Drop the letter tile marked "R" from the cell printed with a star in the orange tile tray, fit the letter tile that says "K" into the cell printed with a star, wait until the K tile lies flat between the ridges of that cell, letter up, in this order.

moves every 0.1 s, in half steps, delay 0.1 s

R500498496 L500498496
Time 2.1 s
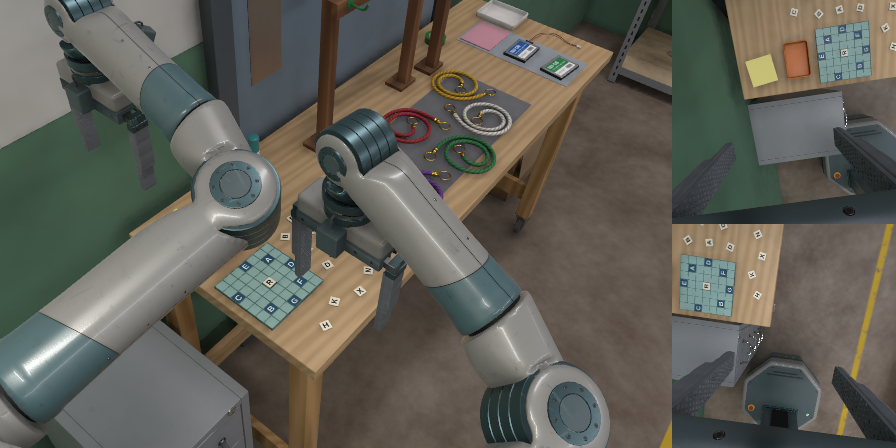C547 R515677380500600500578500438128e563646320 L426675440500600500578500437128e480633381

R500496496 L500494498
R500488498e500492500 L500486498e500492502
R500474498e500478500 L500474498e500480502
R500460498e500464500 L500460496e500466500
R500450496e498456500 L500450496e500458500
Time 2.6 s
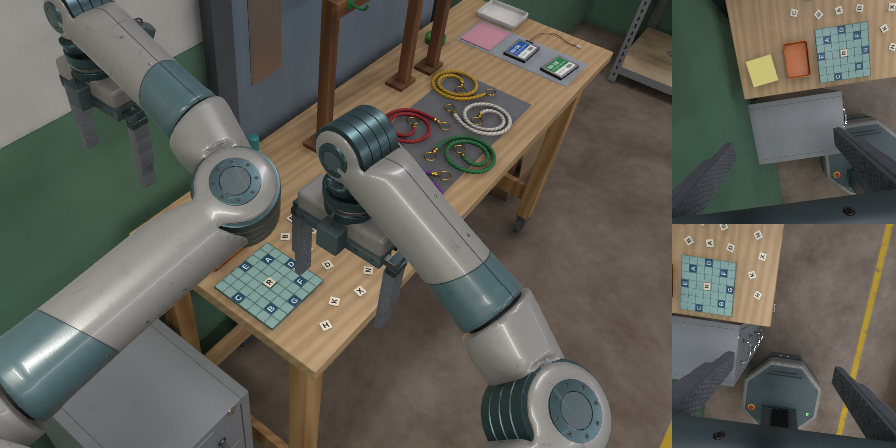C547 R515676380500600500578500438128e563644320 L426673441500600500578500437128e480631381

R500440496e498448502 L500438496e498450500
R500438496e498446502 L500438496e498448502
R500440496e498446502 L500438496e498448502
R500444496e500450500 L500444496e500450502
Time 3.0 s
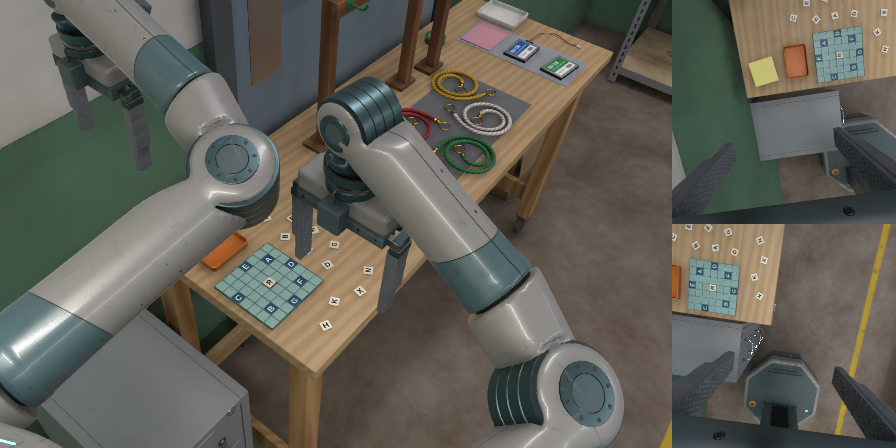C547 R515666380500600500578500438128e562635320 L426663440500600500578500437128e480622381

R500446498e500450500 L500446498e500450502
R500446498e500450500 L500446498e500450502
R500446498e500450500 L500446498e500450502
R500442496e500446500 L500440496e500448500
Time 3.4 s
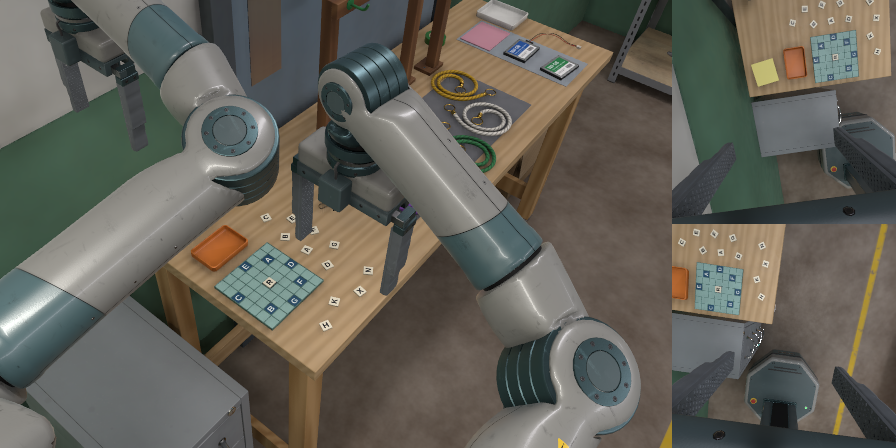C547 R515656380500600500578500438128e562625320 L426654441500600500578500437128e480613381

R500444496e500448500 L500444496e500450500
R500446496e500450500 L500444496e500452500
R500452496e500456500 L502450496e500456502
R500452496e500456500 L502450498e500456502
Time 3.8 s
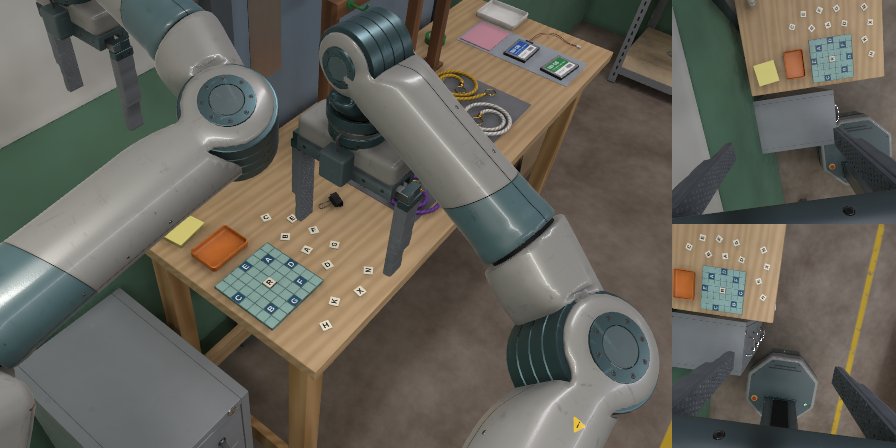C547 R515647380500600500578500438128e562616320 L426644440500600500578500437128e480603381

R500452496e500456500 L500452498e500456502
R502448498e500454500 L500450496e500456502
R500446496e500452500 L500448496e500454502
R500446496e500450500 L500446496e500452502
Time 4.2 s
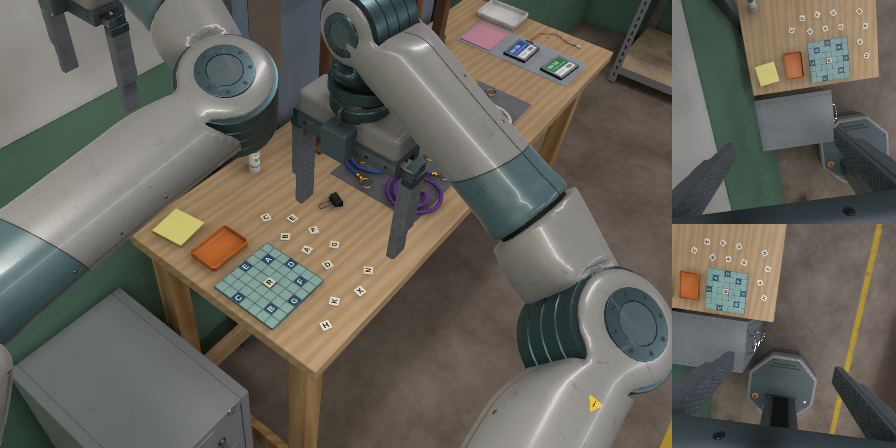C547 R515637380500600500578500438128e562605320 L426635441500600500578500437128e480593381

R500448496e500452500 L500446496e500452502
R500456496e502456500 L500454496e502456502
R500466496e502466500 L500466496e502466502
R500480498 L500478496
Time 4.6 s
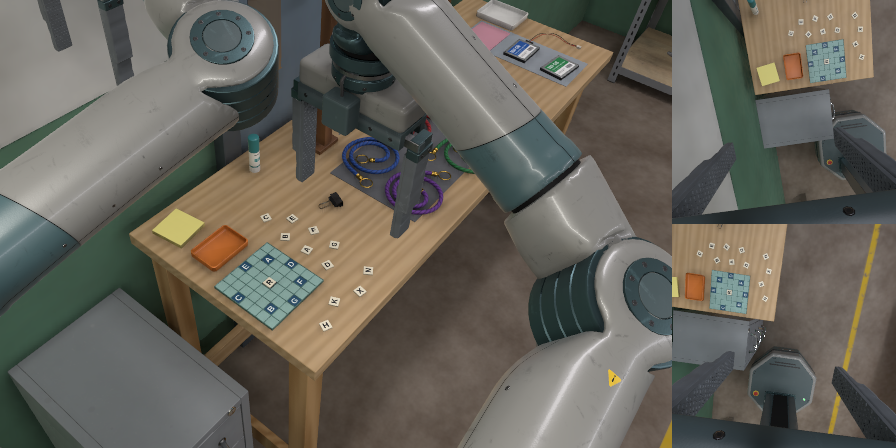C547 R515629380500600500578500438128e563597320 L426626440500600500578500437128e480584381

hold
L500494498
hold
hold
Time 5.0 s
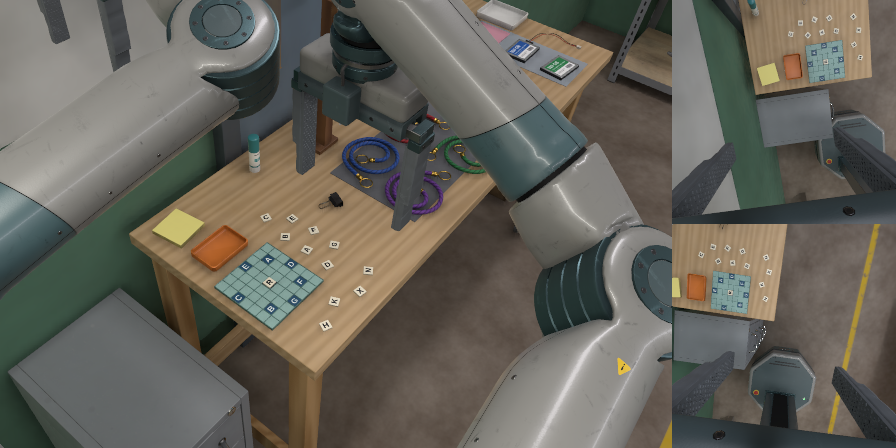C547 R515628380500600500578500438128e563596320 L426625441500600500578500437128e480583381

hold
R505496491e507494493 L507510511504496502481e506500495
R511498487e515488486 L517526528509494505462e511502489
R524498478e527478473 L531546549513492509500e519524488
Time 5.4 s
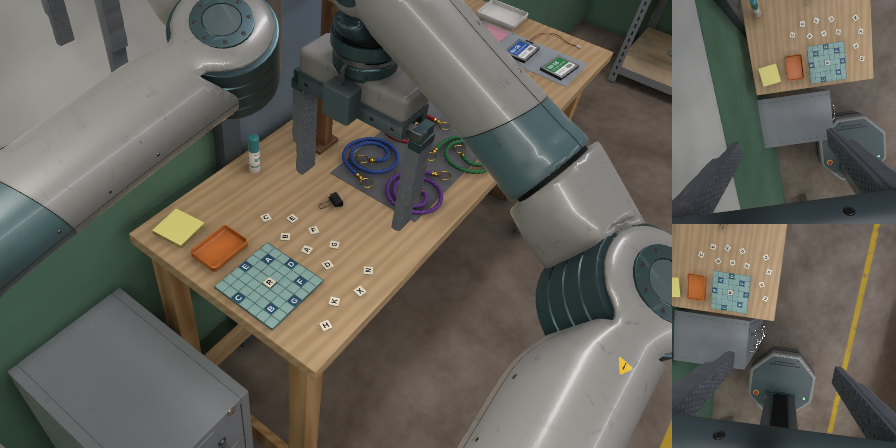C547 R515628380500600500578500438128e563596320 L426626442500600501579501438096e480583381

R533498471e536472462 L540560562517490510481
R543496464e544468453 L551576567519490510500
R548498459e547466447 L559586567519490508480
R552496455e550458437 L564596560517494506500
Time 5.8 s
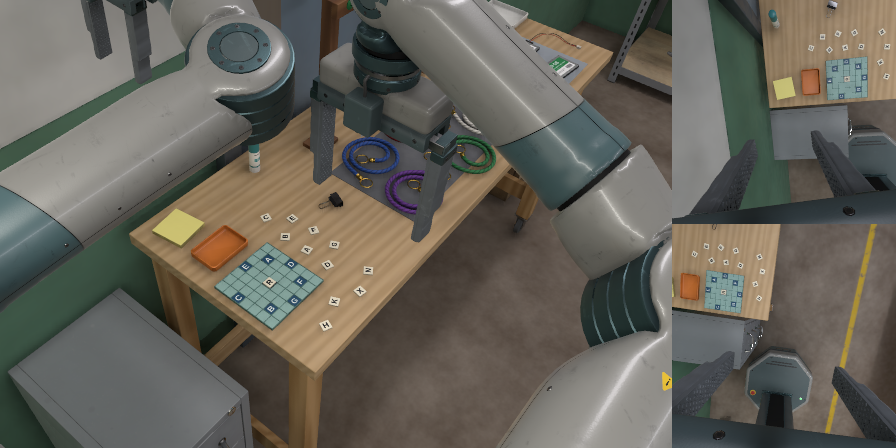C547 R522628375500600500578500438128e571589312 L435639455493599511582512444051e485593378

R550496455e546454435 L563594550515496505500
R535496466e531466453 L543566530e515526484
R516496480 L521532514506500501500e508472483
Le499434488
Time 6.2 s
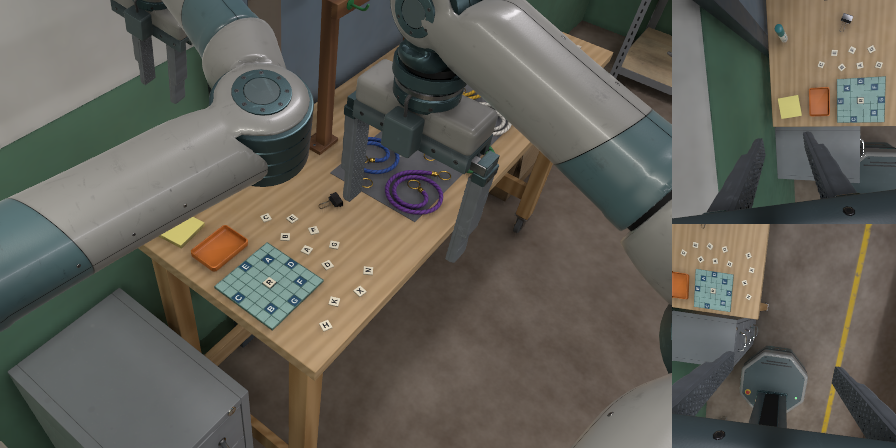C547 R529628369500600500578500438128e577583303 L444652462490598517583517447051e489598376

L498498498e493426491
Le487424493
Le483424494
R500500498 Le480426496
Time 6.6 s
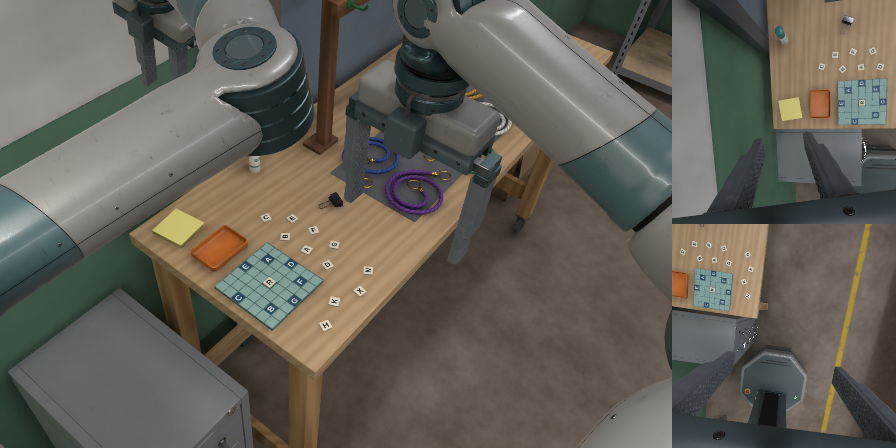C547 R529627369500600500578500438128e577582303 L444653462490598517583518446051e487584373

Le474426499
Le470428501
Le466430501
Le462432504
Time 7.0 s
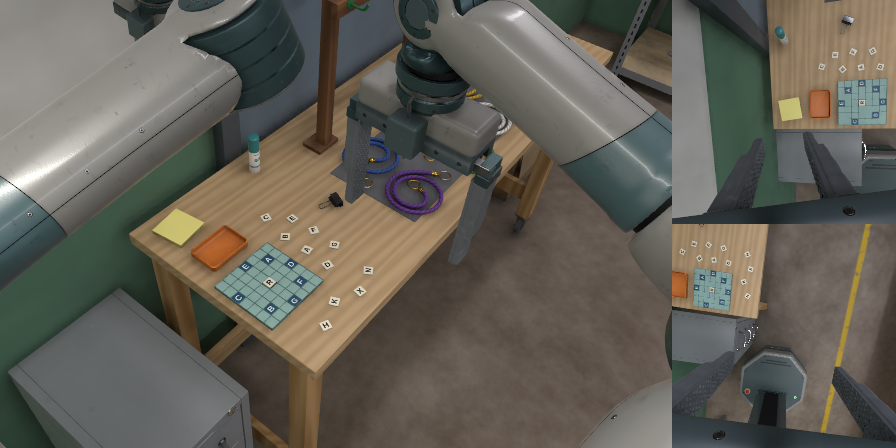C547 R529628369500600500578500438128e577583303 L444652462490598517583518447051e482571372

R509498489e507496491 L514518503502500500481e475462507
R526498477e519484470 L537554510504502500500e497510510
R539498466e526474453 L558588514e519554512
R545498463e527468447 L569606511504502500500e527574511
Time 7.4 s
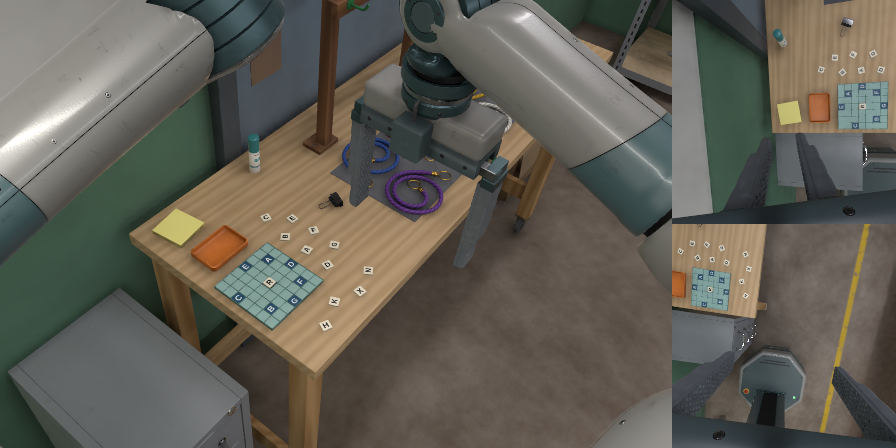C547 R532628366500600500578500438128e580580298 L448660463490598519582518446032e481568373

R537498468e522472456 L571610503502504500500e527576509
R526498475 L568612493502504498500
R512496483 L563612484500506496500
L560614476497504494500
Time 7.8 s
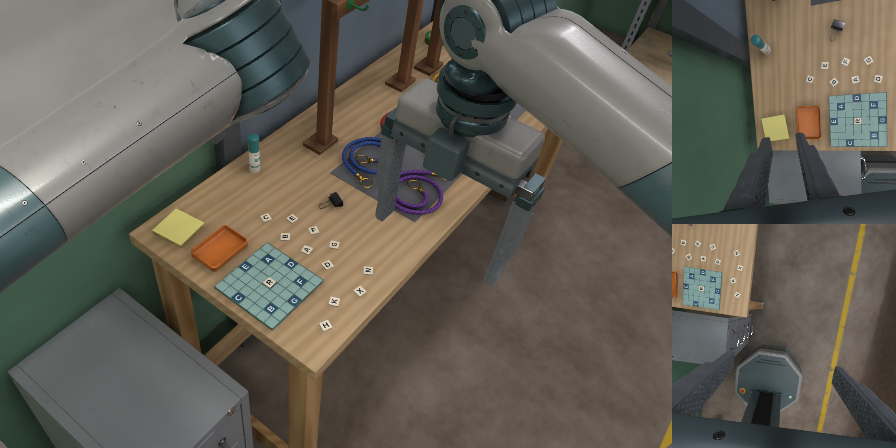C547 R538628362500600500578500438128e583576292 L460678464491598519581519445032e484578374

R500498496 L557616470495504494500
L557616462493504495500
L554614454491506495500
L551612447489506495500
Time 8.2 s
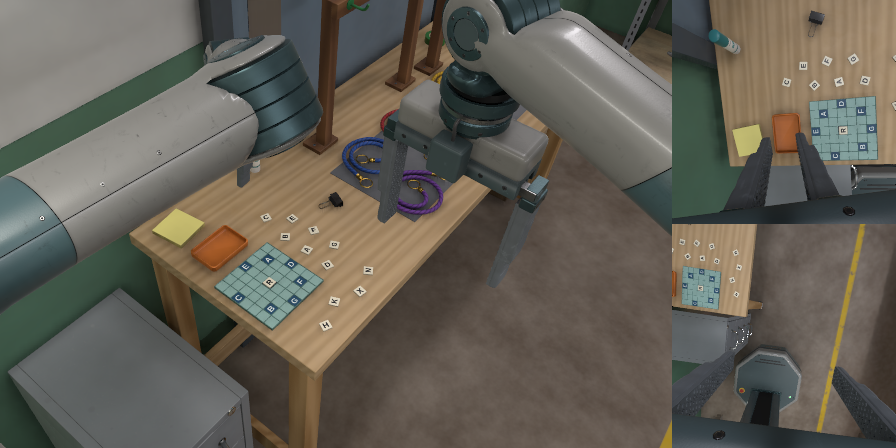C547 R538628361500600500578500438128e583576291 L471701457494599515580514442032e489593373

L546610439487504493500
L542608434487504493500
L539606430487504493500
L537606424485504495500
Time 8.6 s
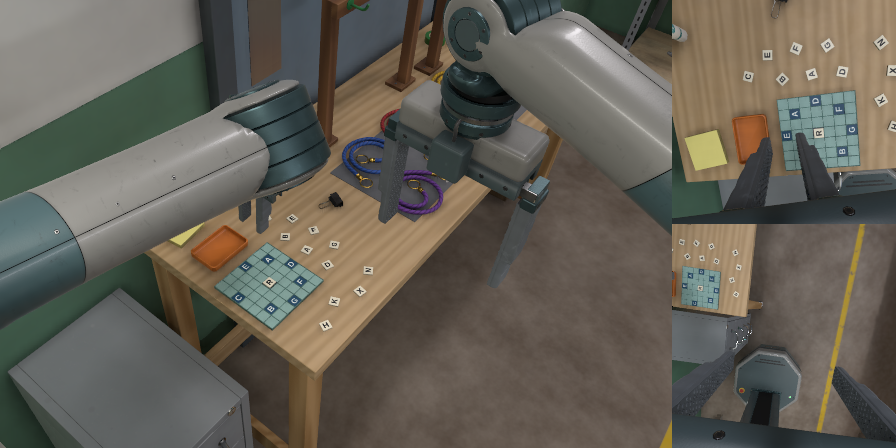C547 R538628361500600500578500438128e583576291 L479721447498600508579507439032e492604372

L531598429485502495500
L521586446490500497500
L511566467494500497500
L502546484
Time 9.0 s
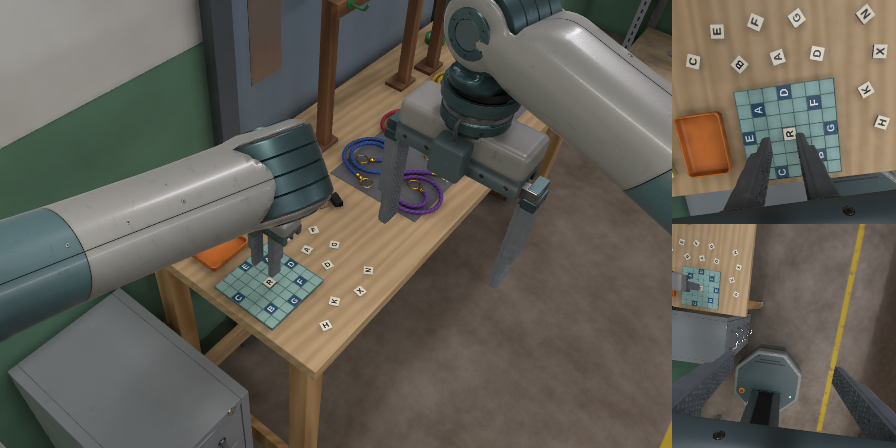C547 R538628361500600500578500438128e583576291 L484736437499600501578501438032e492612371

L499526494
hold
hold
hold
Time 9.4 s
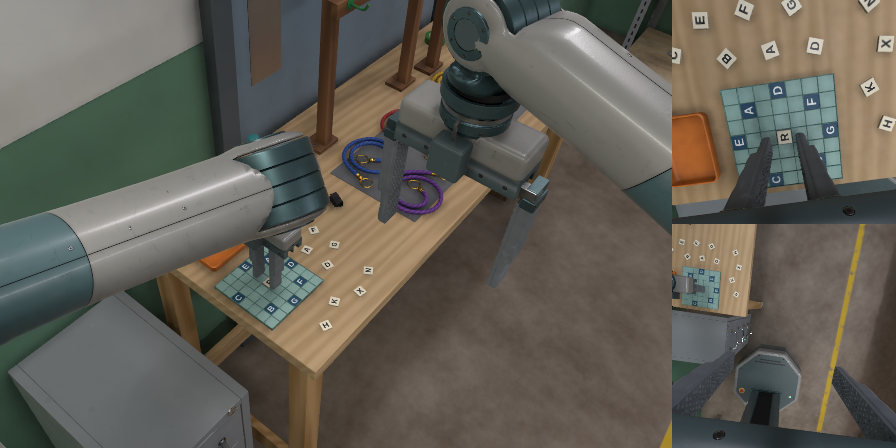C547 R538628361500600500578500438128e583576291 L484741436500600500578500438032e492617372

hold
hold
R498496498
R496496496 L496496498
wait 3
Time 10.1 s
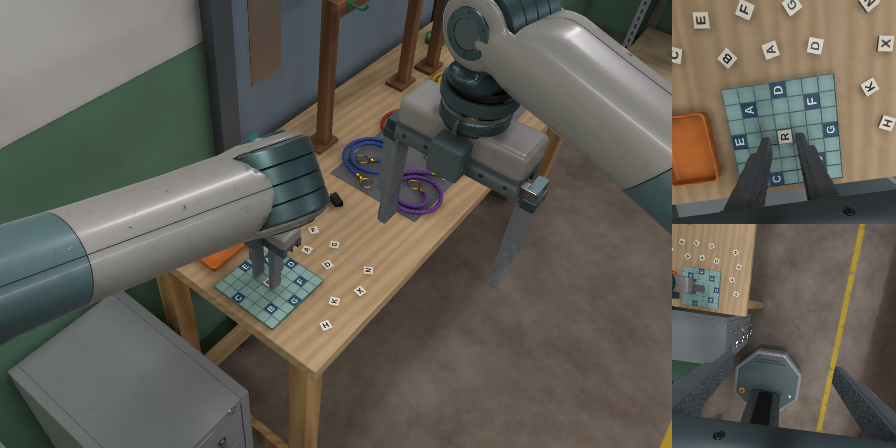C547 R538627361500600500578500438128e583576291 L484740436500600500578500438032e492616372

hold
L500498500500500500496
L504502502
L506504503
L506506503
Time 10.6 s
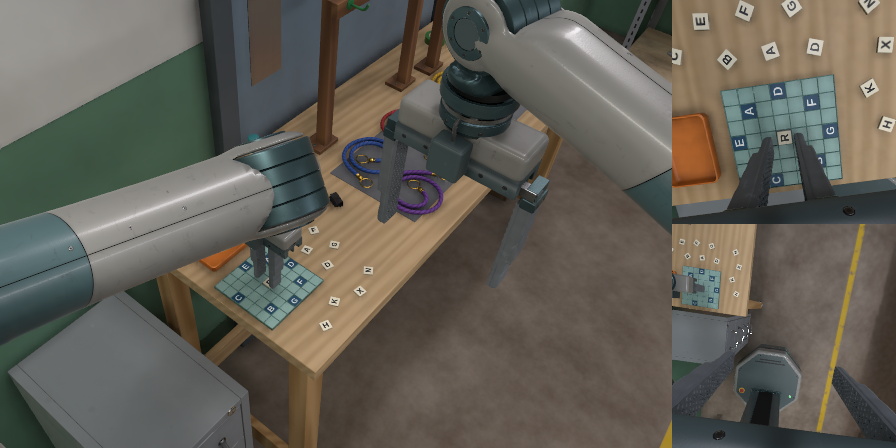C547 R538627361500600500578500438128e583576291 L485741436500600500578500438028e492617372

L504506504
L500508500
L498508498
L498508498500502500500
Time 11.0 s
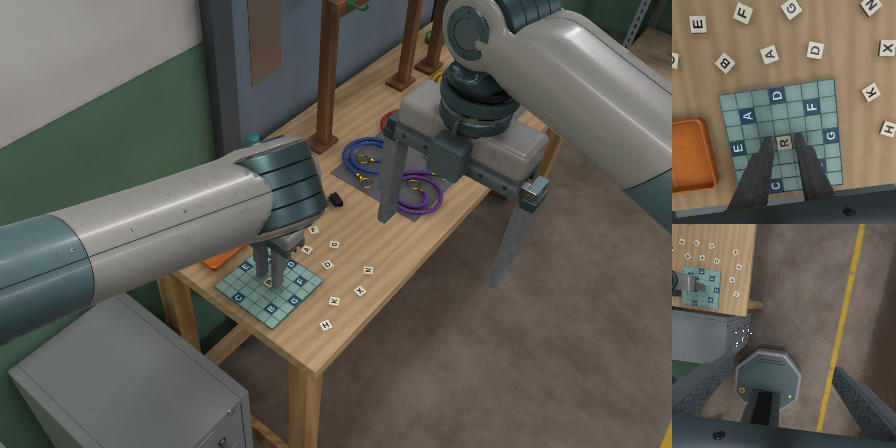C547 R538627361500600500578500438128e583576291 L485742437500600500578500438028e491618372

L500508498e493510509
L498506498
L498504500
L498504498
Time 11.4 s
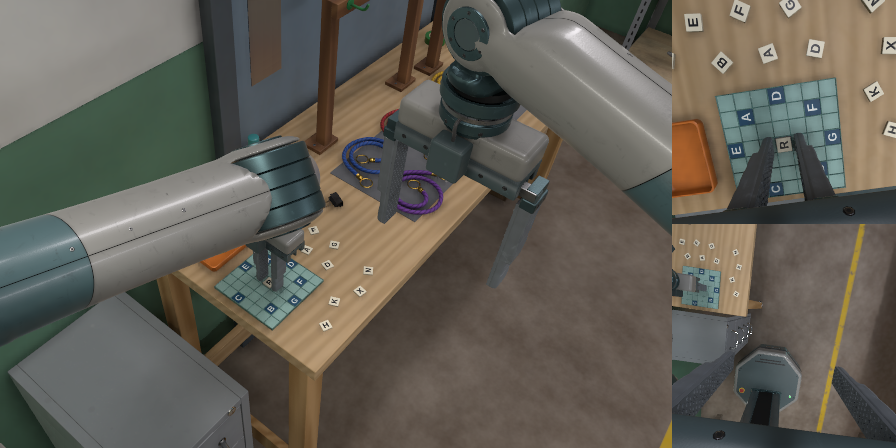C547 R538627361500600500578500438128e583576291 L485744437500600500578500437028e491619373

L498504498
L498506498
L498498498
hold
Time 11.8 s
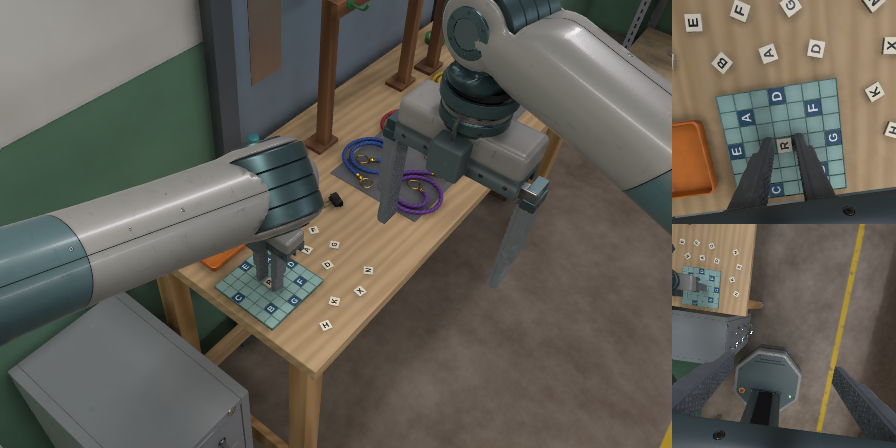C547 R538627361500600500578500438128e583576291 L485744437500600500578500437028e490620373

hold
hold
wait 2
L498498498500500500482
hold
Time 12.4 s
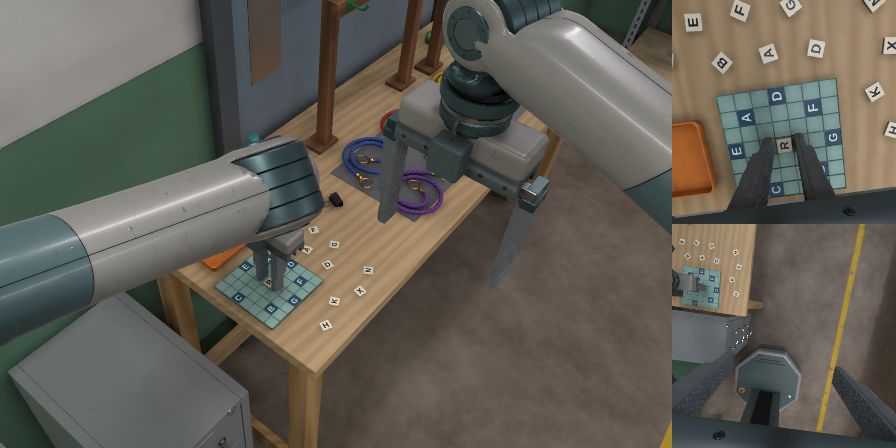C547 R538627361500600500578500438128e583576291 L485744437500600500578500437028e491620373

hold
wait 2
L500496498
L500490498
L496478500
